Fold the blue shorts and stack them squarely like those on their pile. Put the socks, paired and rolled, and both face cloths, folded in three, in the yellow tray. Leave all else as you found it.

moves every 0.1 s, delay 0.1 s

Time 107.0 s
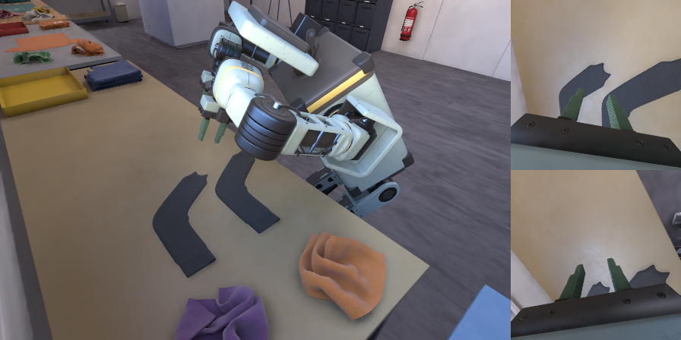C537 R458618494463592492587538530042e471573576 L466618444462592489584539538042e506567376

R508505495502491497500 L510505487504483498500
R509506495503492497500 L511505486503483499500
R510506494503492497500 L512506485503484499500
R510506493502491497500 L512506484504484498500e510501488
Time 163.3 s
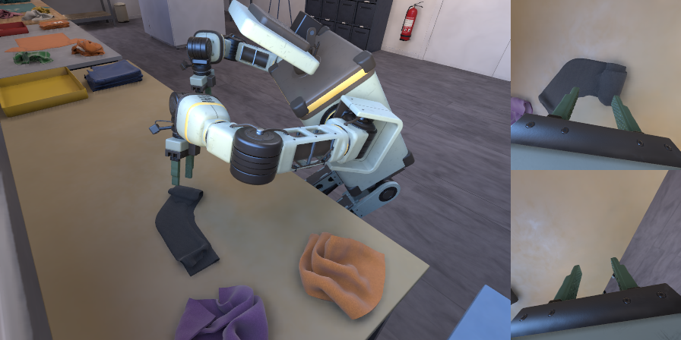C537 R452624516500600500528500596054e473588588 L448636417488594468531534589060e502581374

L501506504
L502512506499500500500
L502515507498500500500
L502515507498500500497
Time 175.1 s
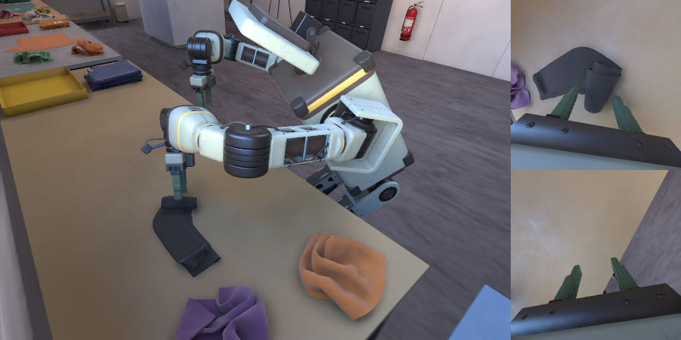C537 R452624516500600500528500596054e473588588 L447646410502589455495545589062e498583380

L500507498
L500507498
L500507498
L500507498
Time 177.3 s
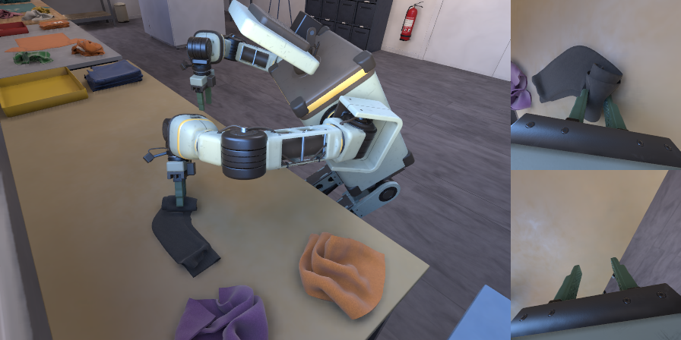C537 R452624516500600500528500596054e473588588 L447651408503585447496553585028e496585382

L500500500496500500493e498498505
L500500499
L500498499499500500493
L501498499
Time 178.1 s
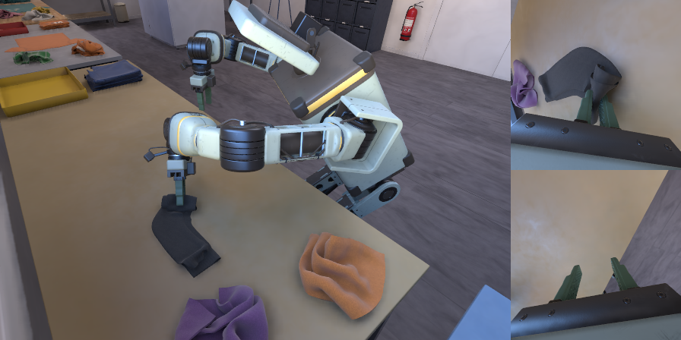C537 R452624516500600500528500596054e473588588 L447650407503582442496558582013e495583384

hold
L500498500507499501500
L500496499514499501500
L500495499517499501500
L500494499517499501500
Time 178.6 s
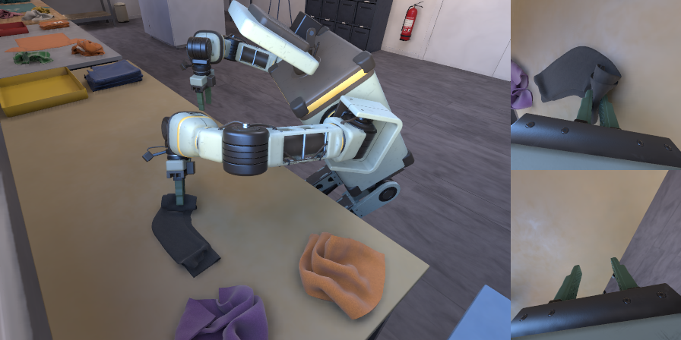C537 R452624516500600500528500596054e473588588 L447650407503587451495549587013e497583380

L500494499517498501500
L500494499517498501500
L499495499517498501500
L499495499517498502500
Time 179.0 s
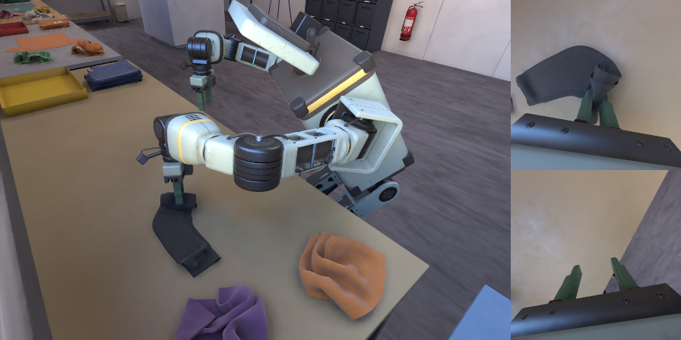C537 R452624516500600500528500596054e473588588 L448647407502597475492525596013e504584370

L500496499517498502500
L500497498518498502500
L500498497518498502500e516506483
L499497496518498502500
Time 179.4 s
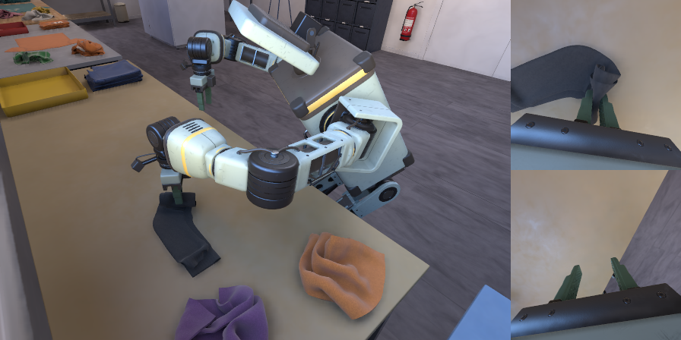C537 R452624516500600500528500596054e473588588 L447645406500600501488499599013e511588362

L499497496518498502500
L499498496518498502500
L499498496518498503500
L500499495517498503500
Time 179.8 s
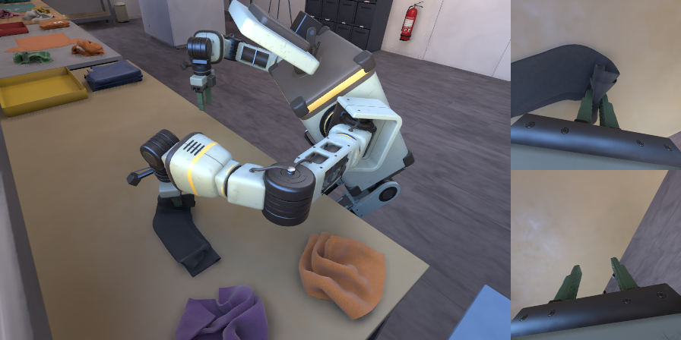C537 R452624516500600500528500596054e473588588 L447644404496596527486473595013e518592355

L499500495516498503500
L499501496516498503500
L499502496516498503500
L499502496515497503500
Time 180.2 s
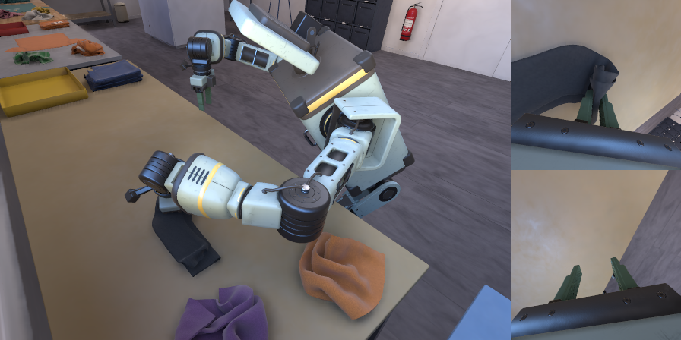C537 R452624516500600500528500596054e473588588 L447644403492588547485452586013e525598351

L499502496514497503500
L499502496514498503500
L499502496514498503500
L500502496514498503500
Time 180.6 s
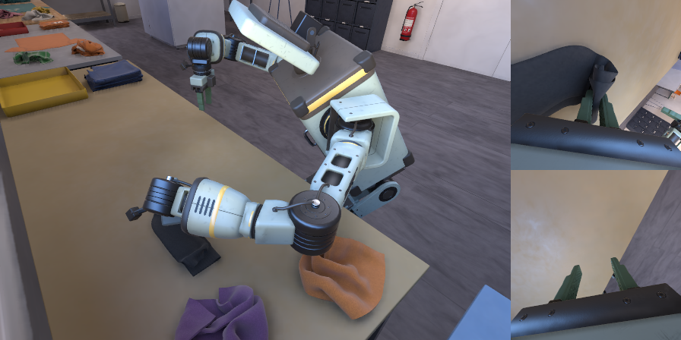C537 R452624516500600500528500596054e473588588 L446645400485573567484432571013e530603348

L500503497514498503500
L499502497513499503500
L499501498508499502500
hold
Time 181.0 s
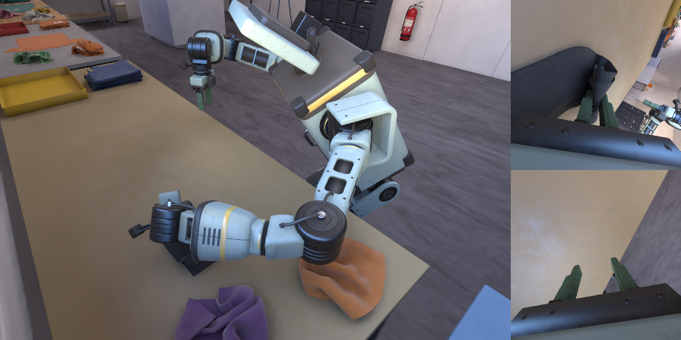C537 R452624516500600500528500596054e473588588 L446645399480557580486418556013e533609347

L500499501501500501500
hold
hold
hold
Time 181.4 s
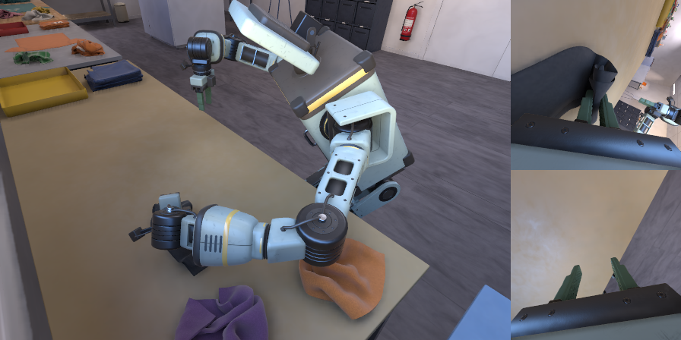C537 R452624516500600500528500596054e473588588 L446645399479554581487416553013e534610347

L501501498493500498507
L502500496486500496513
L502499495483500495500
L502500495482500495506e493482502
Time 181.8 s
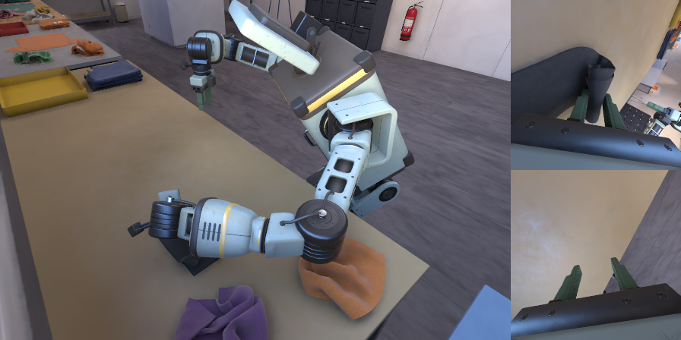C537 R452624516500600500528500596054e473588588 L447645398481565573484424564026e533607347

L501499494482500496500e491482503
L501499494483500496505e491484504
L502500494483500495500
L502501494482500495506
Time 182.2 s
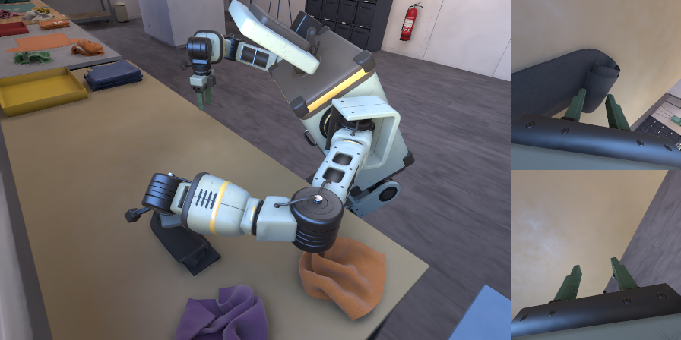C537 R452623516500600500528500596054e473588588 L447645395487583554480445581037e530600348

L502501494482500495500
L502500493482500496505
L502500494482500496500
L502500494482500496500
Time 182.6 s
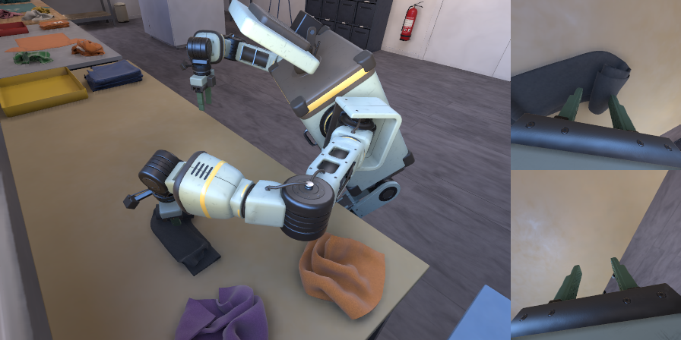C537 R452624516500600500528500596054e473588588 L448645393492594532477467591048e525595351

L501500495485500496500
L501500496488500497504
L501501497489500497500
L500501498490500497500
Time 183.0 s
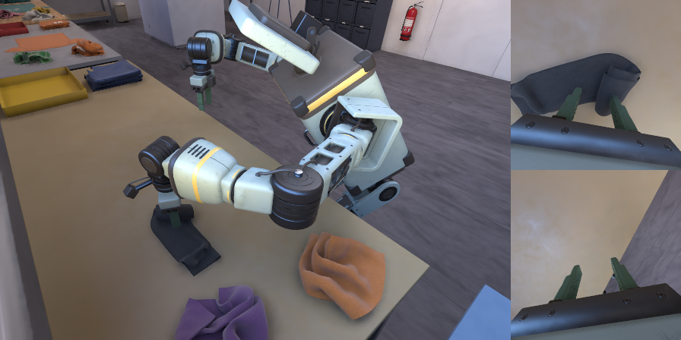C537 R452624516500600500528500596054e473588588 L448645390498600508475491597052e520591354

L500501497490500497500
L501499498490500497504
L500494501491500498500
L499489505492500498500
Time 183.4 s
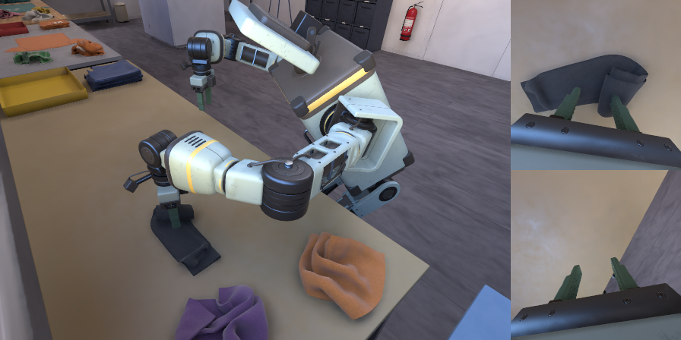C537 R452624516500600500528500596054e473588588 L449645390502600493475507597056e516589357

L499486506493500498500
L499485507493500498504
L498485507493500499500e491486512
L498486507493500499500
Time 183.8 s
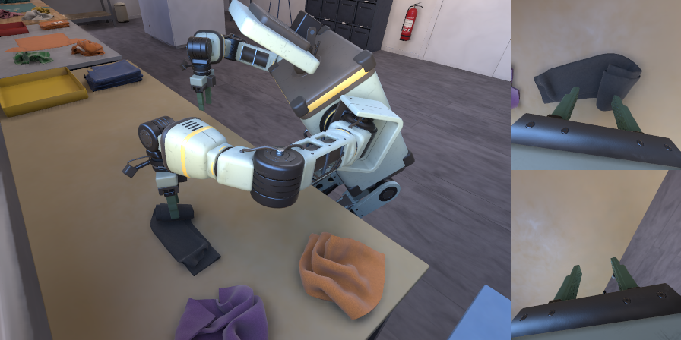C537 R452624516500600500528500596054e473588588 L448639392505598482476518595060e512585362

L498489509493500498500
L497492512492500498504
L497494513491500497500
L497494512491500497500
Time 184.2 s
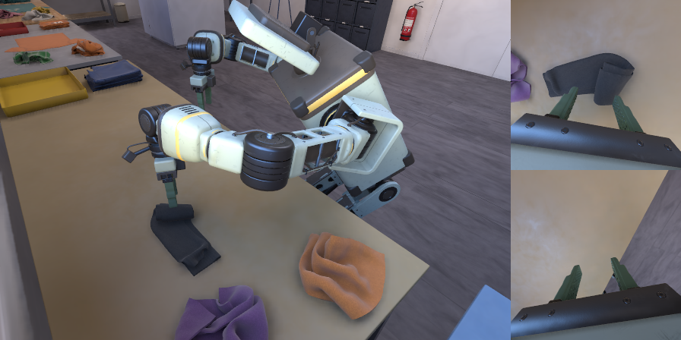C537 R452624516500600500528500596054e473588588 L447635396507595471477530593064e507580368

L498497507
L500499502
L501500500500500500500
L500500500
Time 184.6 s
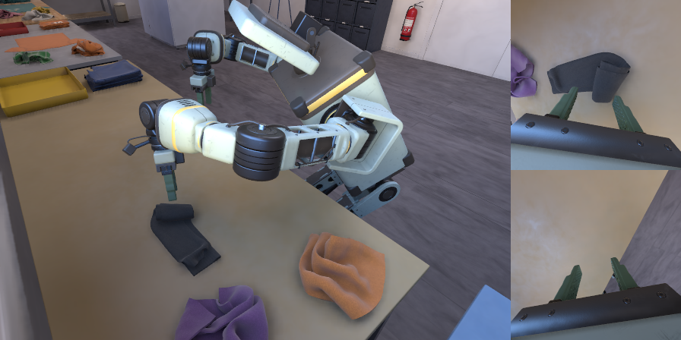C537 R452624516500600500528500596054e473588588 L446634399509593465477536591064e503579373

L500501500499501500503
L499507501
L498513503498502500507
L497515503497502499500
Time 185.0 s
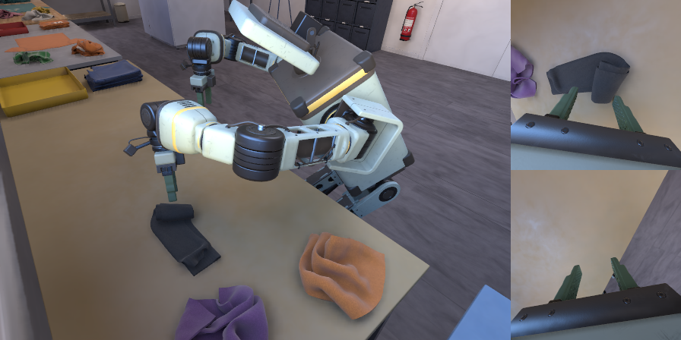C537 R452624516500600500528500596054e473588588 L446636399509593464478537590064e503579373

L497515503497502499510
L498515503497502500500
L499514503497502500500
L499511501
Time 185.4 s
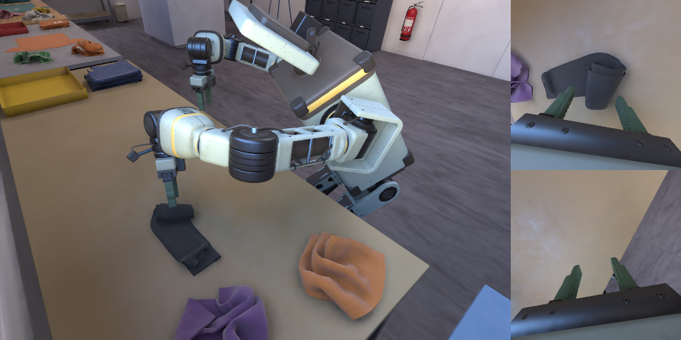C537 R452624516500600500528500596054e473588588 L445642401508591459482541589074e501582375

L499509499499501500500
L500508497
L501507498
L501506498
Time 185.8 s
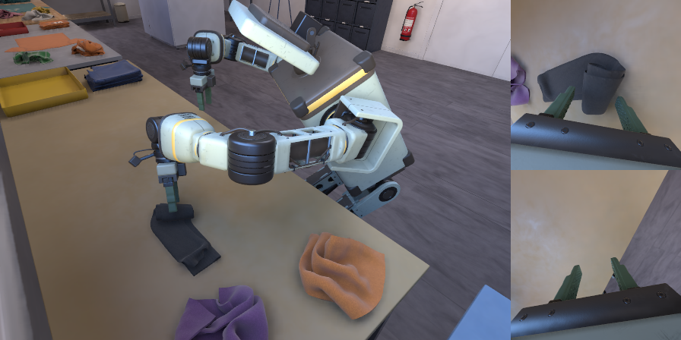C537 R452624516500600500528500596054e473588588 L445646400508590458483543589074e500584376

L500507498
L500507497
L500507497
hold
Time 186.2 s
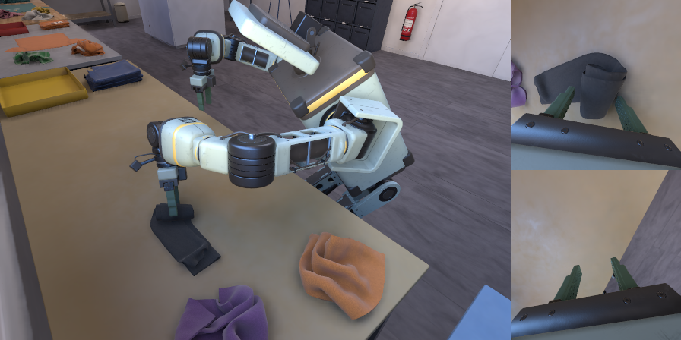C537 R452624516500600500528500596054e473588588 L445649399508590458483543589074e500585375

hold
hold
L500501500499500500491
L501502499498500499482
L501503498497500499500
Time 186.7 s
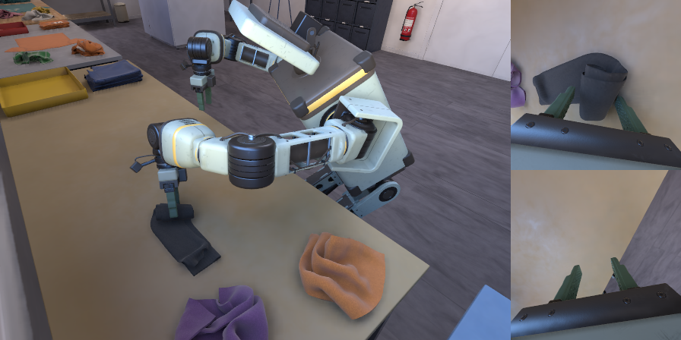C537 R452624516500600500528500596054e473588588 L445650399508590457483543588067e500586375

L500502498497500499487
L500501499497500500500
L500501499497500500490
L500501499497500499500
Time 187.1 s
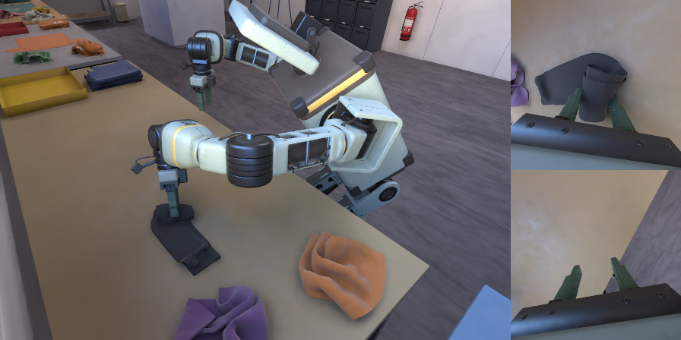C537 R452624516500600500528500596054e473588588 L445651398509588454483547587047e499586376

L500501499497500499496
L500501499497500500500
L500501499497500500495
L500501500496500499500
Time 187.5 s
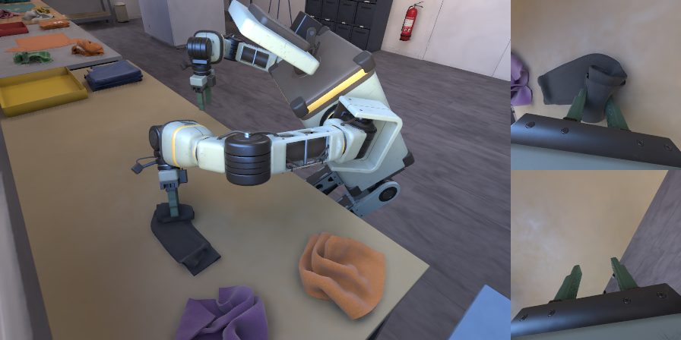C537 R452624516500600500528500596054e473588588 L445651398510586450484551584028e498586378

L500500500496500499495
L500500500496500499500
L500500499497500499494
L500500499498500500500e498495504
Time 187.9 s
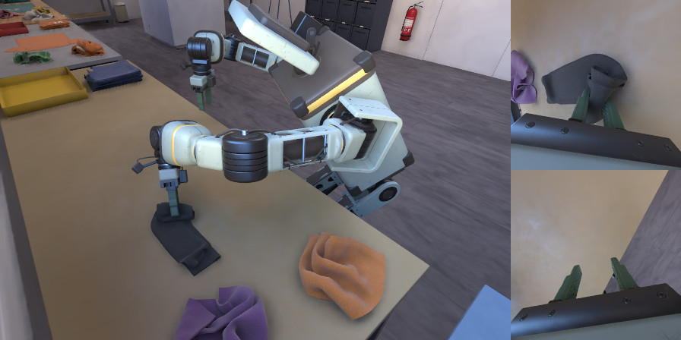C537 R452624516500600500528500596054e473588588 L445651398511583445484556581024e497586380

L501499499499500500494e500491504
L501498499
L501499499
hold
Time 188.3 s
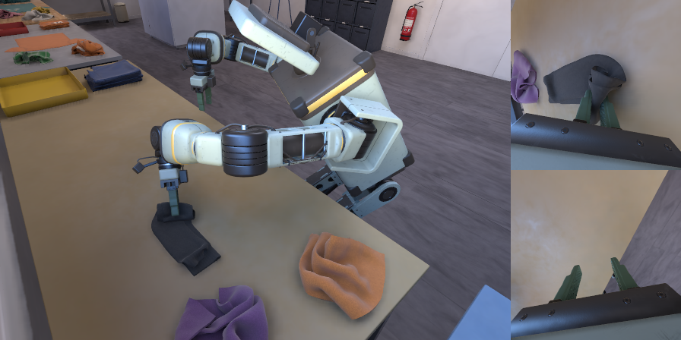C537 R452624516500600500528500596054e473588588 L446651398511582443485558580015e496584381

L500500500
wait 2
L500497500507499502500
L500495499514498503500
L500493498516497503500
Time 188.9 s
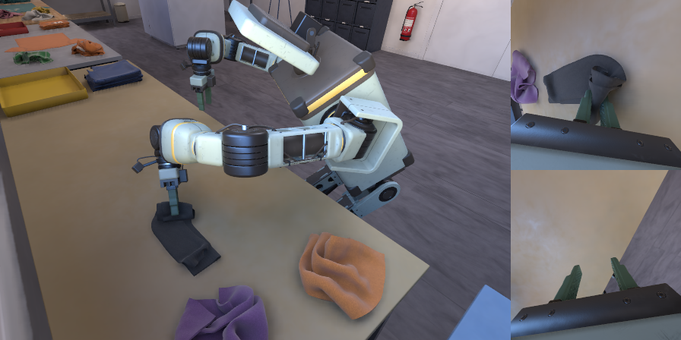C537 R452624516500600500528500596054e473588588 L446651398511583445485557581015e497584379

L500493499516496503500
L500493500516496504500
L501493499516496504500
L501493498517496504500
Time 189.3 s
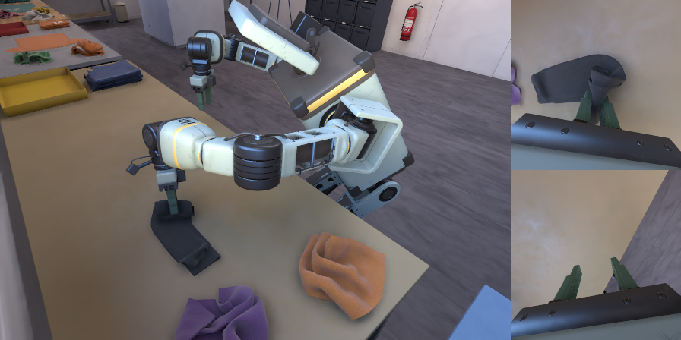C537 R452624516500600500528500596054e473588588 L446647397509594466477535591015e504584370

L500495498517496505500
L500496498517496506500
L501497498517496506500
L501497497517495506500
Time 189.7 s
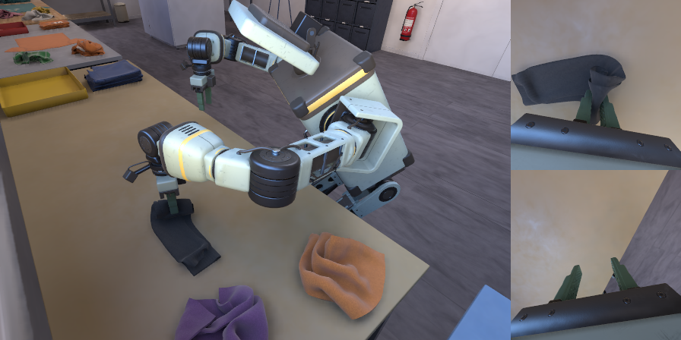C537 R452624516500600500528500596054e473588588 L446645396502600494469506595015e512586361

L501497496517495506500
L501497495517495506500
L501498494517495506500e524509483
L501499495517495507500e525510484
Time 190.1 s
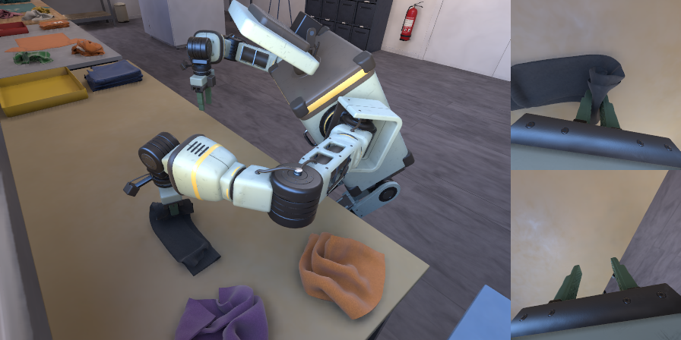C537 R452624516500600500528500596054e473588588 L446643395493598516464483591015e521591353

L501499495516495507500e523511486
L501500495515495507500e524512487
L501502495514495508500e524512488
L501502495514495508500e522510490
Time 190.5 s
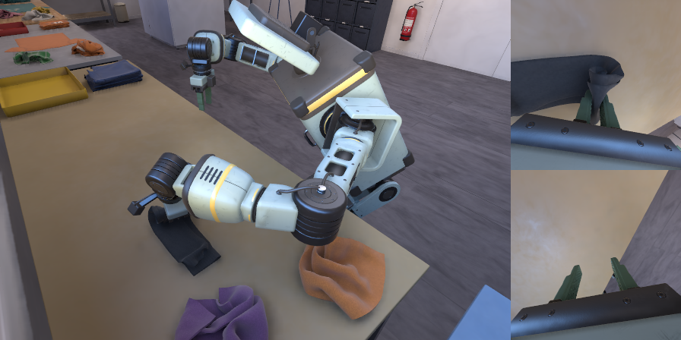C537 R452624516500600500528500596054e473588588 L447643392480589541460455579015e531595347

L501501495514495507500
L502502495513495507500
L502503495512495507500
L501503495512495508500
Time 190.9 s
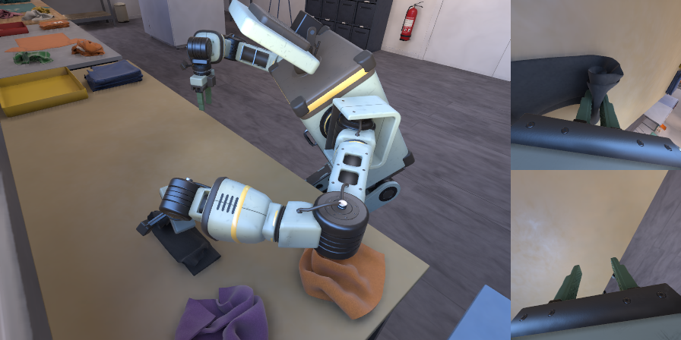C537 R452624516500600500528500596054e473588588 L448644390467576555460435565015e541600343

L501502495512496508500
L501502496512496508500
L500502497511496508500
L500501497507498505500
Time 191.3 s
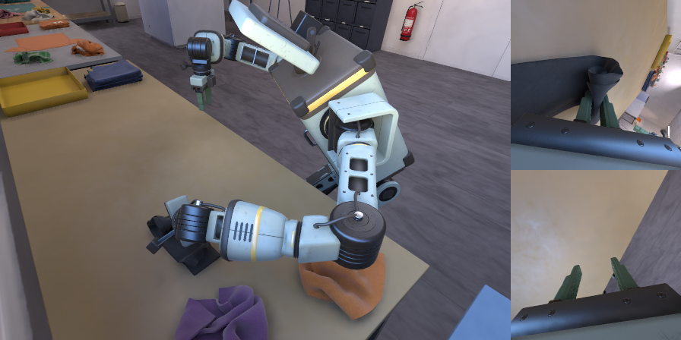C537 R452624516500600500528500596054e473588588 L448644388456563564464423552015e549604341

L500500499
hold
hold
L502500499495500496506
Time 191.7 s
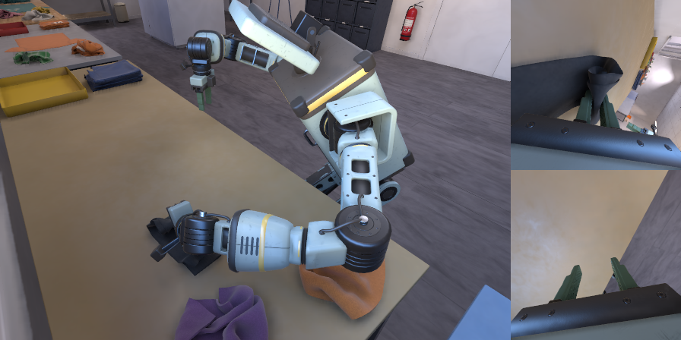C537 R452624516500600500528500596054e473588588 L448645388451555568468416545015e551605341

L503500497488500491512
L503499496485500490500
L504499496486500489505
L504499495486500489500
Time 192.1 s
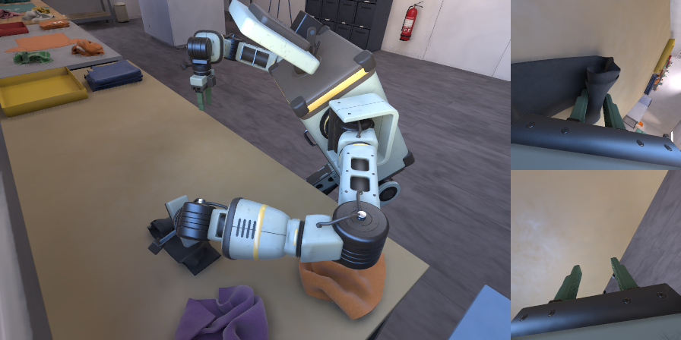C537 R452624516500600500528500596054e473588588 L449645387457568559460427556027e548602341

L503499494485500489506
L503500495485500490500
L504500495485500490505
L505501495485500489500e481486507
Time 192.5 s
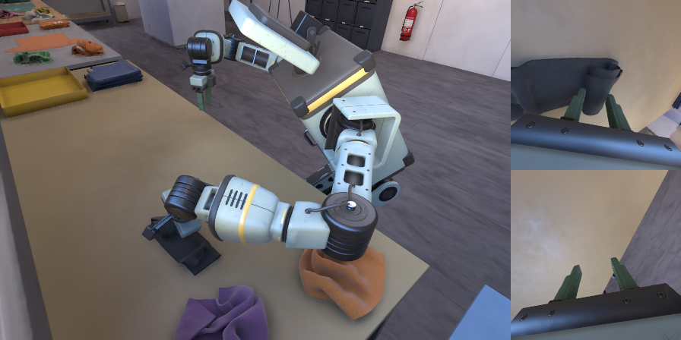C537 R452624516500600500528500596054e473588588 L451644384469585542450448569038e542598343

L504500495485500489505
L504500495485500489500
L504500495485500489500
L503500496487500491500
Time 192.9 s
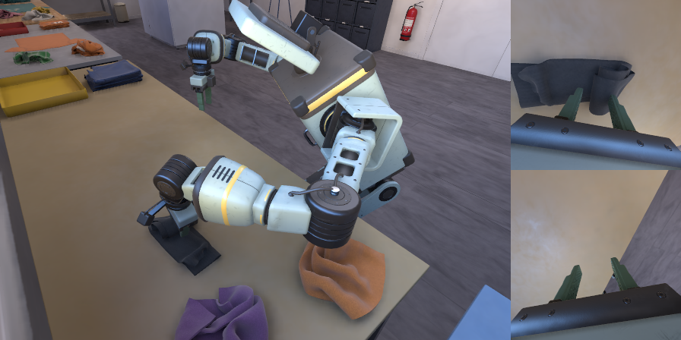C537 R452624516500600500528500596054e473587588 L453645382484596522443473578048e534593346

L502500497490500493504
L502501497491500494500
L502501498491500494500
L501501498492500493500
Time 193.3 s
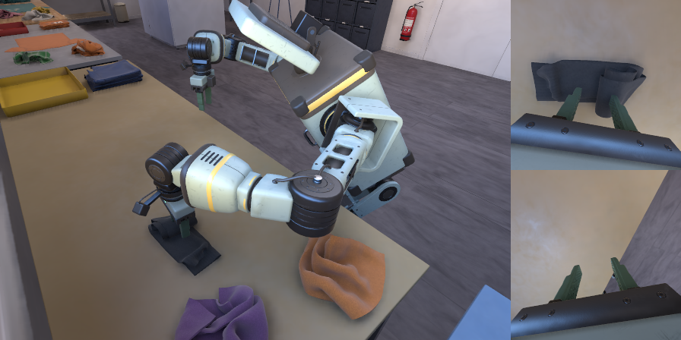C537 R452624516500600500528500596054e473588588 L454645380496600505441494581052e528590350

L501499499492500493504
L499494501492500495500
L497489504494500496500
L497487505495500496500
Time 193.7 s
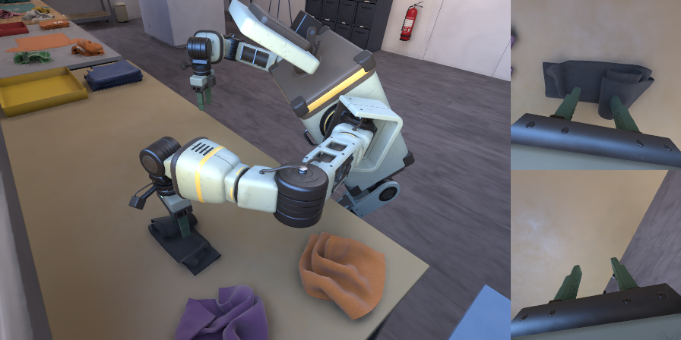C537 R452624516500600500528500596054e473588588 L454644380505600493441509581056e522588354

L497487506494500496504
L496487506494500496500
L496487506494500496500
L495490508494500495500
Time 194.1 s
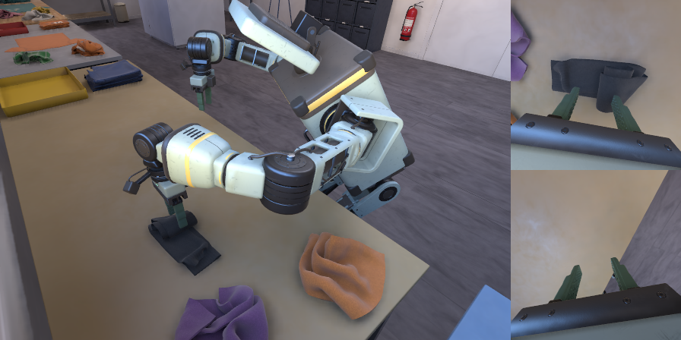C537 R452624516500600500528500596054e473587588 L452639382510598485442518580060e516585358

L493493510493500495504e483490519
L492494511492500495500e482488522
L493493510493500495500e484486522
L496495506496500497500e489490515
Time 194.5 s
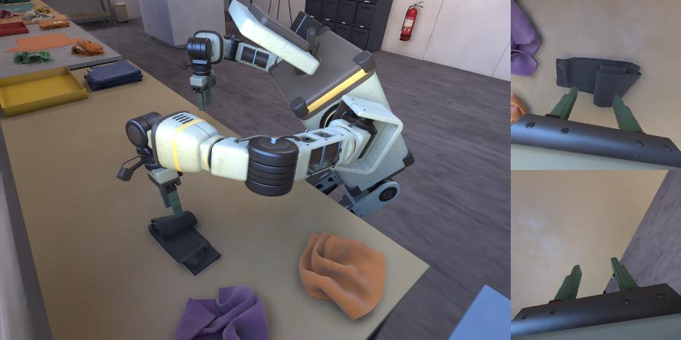C537 R452624516500600500528500596054e473588588 L450635386517595476444530577064e508581366

hold
hold
hold
L497507501500500500508
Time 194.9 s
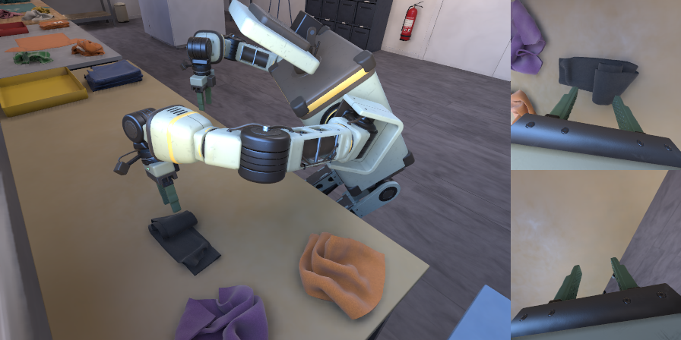C537 R452624516500600500528500596054e473588588 L448634388521593471445536575064e506578370

L494513502499501500515
L493516502
L494515502500501499507
L494515502
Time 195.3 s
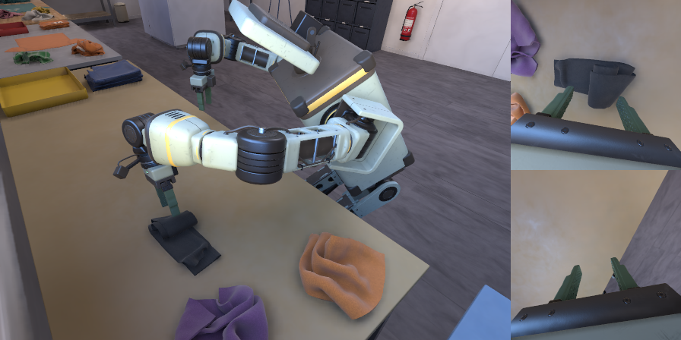C537 R452624516500600500528500596054e473588588 L446638388521593470446537576079e504580372

L494515502499501500500
L497512500
L500508499
L502507498
